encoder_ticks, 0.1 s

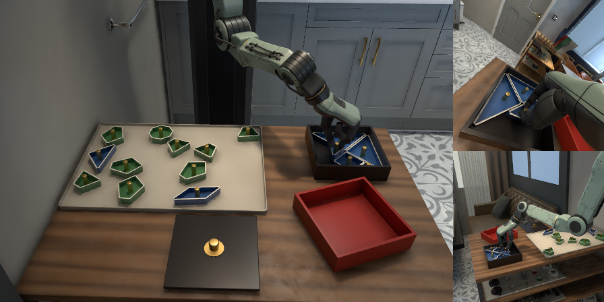R joints -36 14 87 31 -75 -52, 448 419 60, 0 6 -100, 4 100 6, 1, tips 19 41 149, 22 68 150, 8 54 76, -13 51 67. Torso joints 726. Camera 1348 238 707, -78 -12 -62, -15 99 0
1633,2204,3041,2405,1190,1453,1,19,41,149,22,68,150,8,54,76,-13,51,67,726

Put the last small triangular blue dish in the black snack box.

1629,2205,3025,2406,1207,1447,0,20,50,146,23,59,147,8,54,76,-13,51,67,726
